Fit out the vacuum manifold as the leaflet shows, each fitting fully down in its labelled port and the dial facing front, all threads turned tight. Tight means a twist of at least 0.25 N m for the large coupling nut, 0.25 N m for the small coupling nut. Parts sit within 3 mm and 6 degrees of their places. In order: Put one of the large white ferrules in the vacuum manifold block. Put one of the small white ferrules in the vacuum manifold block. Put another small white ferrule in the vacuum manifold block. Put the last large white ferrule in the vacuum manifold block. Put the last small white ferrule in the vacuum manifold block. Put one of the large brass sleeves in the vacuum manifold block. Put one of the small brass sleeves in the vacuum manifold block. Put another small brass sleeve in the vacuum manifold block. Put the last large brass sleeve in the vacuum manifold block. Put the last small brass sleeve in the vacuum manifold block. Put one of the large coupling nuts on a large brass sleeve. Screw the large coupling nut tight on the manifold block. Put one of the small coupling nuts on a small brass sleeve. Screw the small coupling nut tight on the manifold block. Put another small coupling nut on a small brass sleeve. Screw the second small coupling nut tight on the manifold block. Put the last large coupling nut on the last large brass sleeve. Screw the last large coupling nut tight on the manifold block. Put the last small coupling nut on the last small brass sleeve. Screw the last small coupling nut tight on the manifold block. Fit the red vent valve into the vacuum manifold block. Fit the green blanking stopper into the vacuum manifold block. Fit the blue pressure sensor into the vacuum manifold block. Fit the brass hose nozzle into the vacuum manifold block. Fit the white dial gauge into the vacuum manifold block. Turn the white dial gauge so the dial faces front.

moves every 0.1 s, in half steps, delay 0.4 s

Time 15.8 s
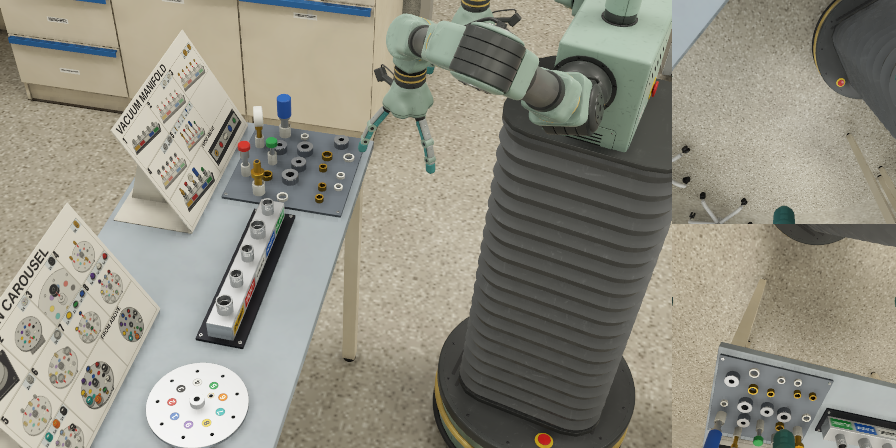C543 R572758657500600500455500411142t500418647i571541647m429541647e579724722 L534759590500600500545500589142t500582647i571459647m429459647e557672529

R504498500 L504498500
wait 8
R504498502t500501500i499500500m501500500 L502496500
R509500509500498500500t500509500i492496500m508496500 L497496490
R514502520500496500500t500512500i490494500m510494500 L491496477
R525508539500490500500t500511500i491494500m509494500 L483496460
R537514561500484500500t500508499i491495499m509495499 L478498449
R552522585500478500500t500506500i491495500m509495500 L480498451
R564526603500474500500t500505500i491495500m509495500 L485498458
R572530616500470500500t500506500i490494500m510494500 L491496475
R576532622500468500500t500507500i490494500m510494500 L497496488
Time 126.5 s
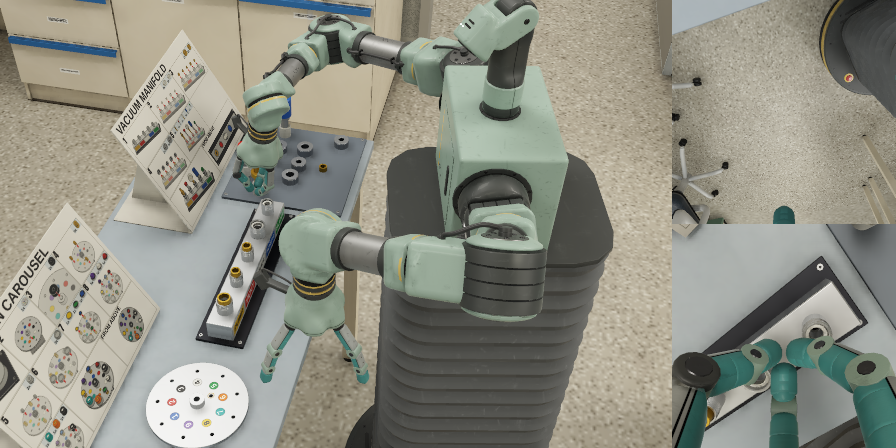C543 R457801610484598509598514514004t500490647i509505647m491505647e499745665 L492758460500600500501500600142t500582647i571459647m429459647e547676422

R518524633508504517500
R515538609508504517500
R512548582506502515500i493496497
R508564549505502511500
R505574525
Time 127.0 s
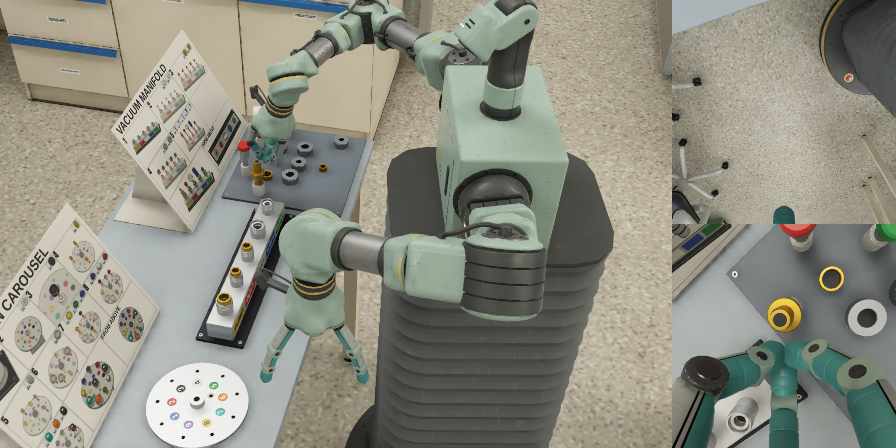C543 R460803639474595516596525512000t500493647i506504647m493504647e520742682 L492758460500600500501500600142t500582647i571459647m429459647e547676422

R503572508
R502560502
R504540500
hold
Ri494496496
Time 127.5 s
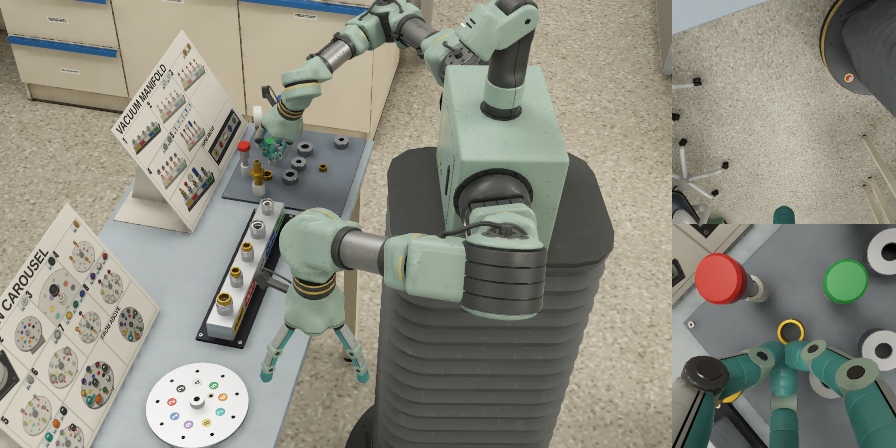C543 R462815653467592519594532511000t500493647i506504648m493504647e532744687 L492758460500600500501500600142t500582647i571459647m429459647e547676422

hold
R502498498
hold
Ri494497497
Rm506497497
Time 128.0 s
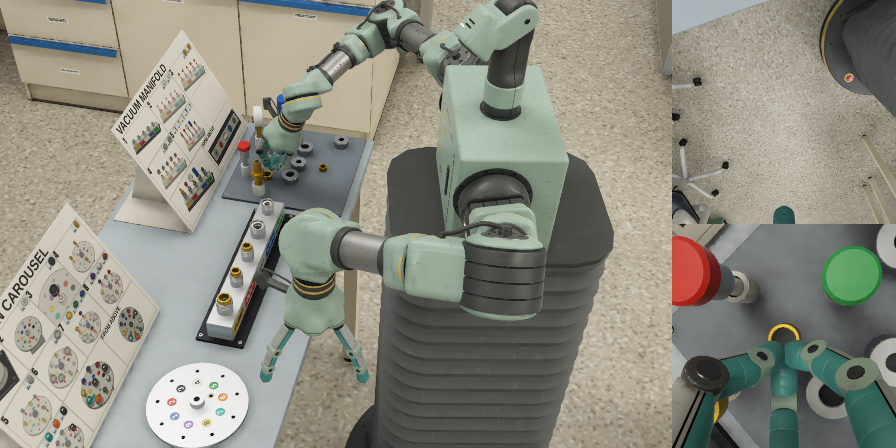C543 R462822653466592520594532511000t500493647i506504648m493504647e532748687 L492758460500600500501500600142t500582647i571459647m429459647e547676422

hold
R502496498t500505498
hold
hold
Rt500504497
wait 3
R491508507
R482518514
R480526516
R486526514
R493520509
R498514504
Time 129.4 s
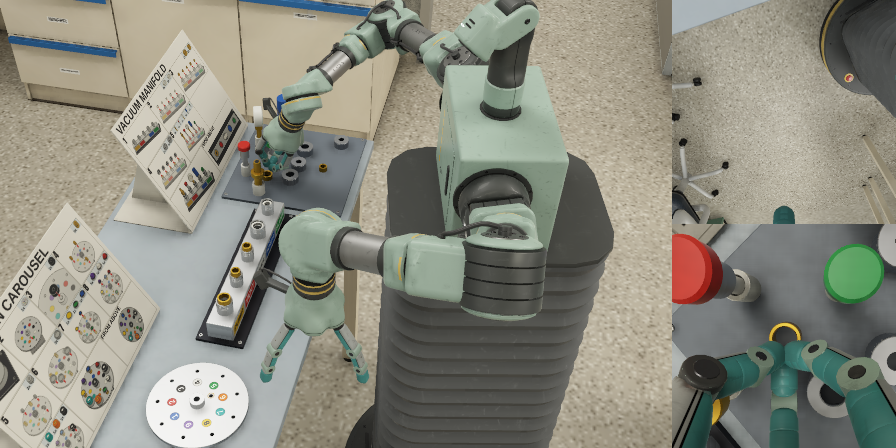C543 R461822653466592520594532511000t500493647i506504648m493504647e532748686 L492758460500600500501500600142t500582647i571459647m429459647e547676422

hold
R502504498
R505502495i495497497
R507502491
R512500483
